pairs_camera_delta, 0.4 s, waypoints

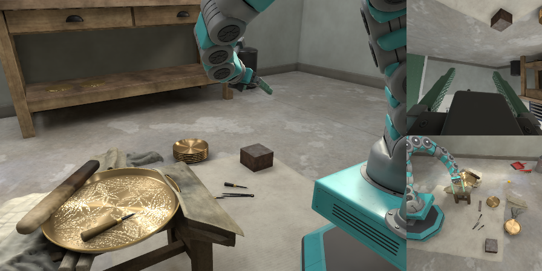R 163 -145 927, 55 18 81, -78 -24 58, 80. Camera 757, -3 -92 -40

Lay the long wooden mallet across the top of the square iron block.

position x=-140 y=+56 z=-43 rotation rx=-19.5 ry=-13.3 rz=+8.0
